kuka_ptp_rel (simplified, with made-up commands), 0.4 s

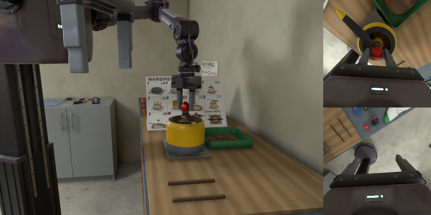R joints -22 135 25 119 -64 33 146, 420 -292 370, 0 0 -100, 0 -100 0, 110. L joints 110 55 -129 113 -65 2 -150, 423 268 190, 0 0 -100, 91 -41 0, 42. Torso joints 903. Base. Camera 592 -578 374, -29 93 -21, 95 30 -1

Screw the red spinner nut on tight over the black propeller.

R: PTP_REL {A1 -0.08, A2 -0.03, A3 -0.03, A4 0.01, A5 0.06, A6 -0.10, A7 0.01}
L: PTP_REL {A1 -4.17, A2 1.61, A3 5.47, A4 -0.38, A5 -2.86, A6 -1.48, A7 49.91}
